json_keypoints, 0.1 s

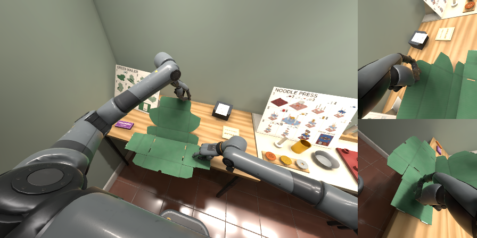R 453 -24 814, 10 -1 -100, 5 100 -1, 0, tips 36 77 94, 30 110 121, 6 40 65, -13 38 60. L 615 182 1043, -16 14 -98, -78 59 21, 0, tips 35 -78 94, 29 -110 121, 6 -40 65, -13 -38 60. Head 18 47. Camera 125 24 1454, 65 21 -73, 31 -95 0
{"right": {"points": [440.8, -21.9, 933.5, 452.0, -33.5, 814.2, 453.1, -13.5, 814.0], "thumb": [35.5, 77.4, 94.2], "index": [29.5, 110.2, 120.7], "middle": [5.6, 40.3, 64.6], "ring": [-13.0, 37.6, 59.6]}, "left": {"points": [634.3, 165.2, 1159.9, 607.4, 188.3, 1044.8, 623.0, 176.5, 1040.5], "thumb": [35.1, -77.6, 94.0], "index": [29.5, -109.6, 120.8], "middle": [5.6, -40.5, 64.8], "ring": [-13.0, -37.7, 59.7]}, "head": [0.312, 0.820]}

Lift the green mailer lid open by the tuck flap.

{"right": {"points": [440.2, -20.4, 925.4, 451.2, -36.6, 806.5, 452.3, -16.6, 805.6], "thumb": [35.6, 77.3, 94.1], "index": [28.5, 101.1, 124.4], "middle": [5.6, 40.0, 65.3], "ring": [-12.8, 37.6, 59.6]}, "left": {"points": [609.8, 164.0, 1174.8, 582.2, 193.0, 1061.2, 595.6, 179.1, 1056.1], "index": [28.8, -107.5, 121.7], "middle": [5.6, -40.5, 64.7], "ring": [-12.8, -37.8, 59.6]}}
